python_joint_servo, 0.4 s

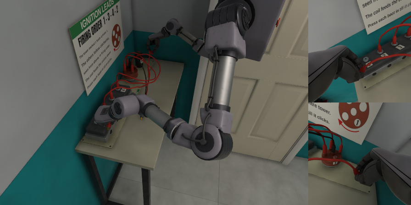R joints 8 -1 105 15 -71 -5, 541 -202 967, 9 23 -97, 98 14 13, 9, tips 13 34 124, 22 59 125, 5 57 125, -12 43 56, -28 40 50. L joints -27 46 118 23 -43 44, 401 407 954, 12 -20 -97, -98 -21 -8, 9, tips 12 -35 124, 22 -59 126, 5 -57 125, -12 -43 55, -28 -40 51. Torso joints 573. Base. Camera -76 861 1647, 36 -64 -68, -87 -49 1
right.servo_j([0.147, -0.026, 1.838, 0.262, -1.238, -0.080])
right.gripper.move(0.009)
right.move_thumb(0.013, 0.034, 0.124)
right.move_index(0.022, 0.059, 0.125)
right.move_middle(0.005, 0.057, 0.125)
right.move_ring(-0.012, 0.043, 0.056)
right.move_little(-0.028, 0.040, 0.050)
left.servo_j([-0.475, 0.806, 2.067, 0.406, -0.751, 0.771])
left.gripper.move(0.009)
left.move_thumb(0.012, -0.035, 0.124)
left.move_index(0.022, -0.059, 0.126)
left.move_middle(0.005, -0.057, 0.125)
left.move_ring(-0.012, -0.043, 0.055)
left.move_little(-0.028, -0.040, 0.051)
torso.move(0.573)
base.move(0.000, 0.000, 0.000)

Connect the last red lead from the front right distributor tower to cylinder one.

right.servo_j([0.344, 0.071, 1.620, 0.706, -1.324, -0.015])
right.gripper.move(0.000)
right.move_thumb(0.018, 0.064, 0.111)
right.move_index(0.021, 0.042, 0.118)
right.move_middle(0.005, 0.042, 0.117)
right.move_little(-0.027, 0.039, 0.051)
left.servo_j([-0.285, 0.973, 1.861, 1.128, -0.695, 0.472])
left.gripper.move(0.000)
left.move_thumb(0.018, -0.065, 0.110)
left.move_index(0.021, -0.042, 0.119)
left.move_middle(0.005, -0.042, 0.117)
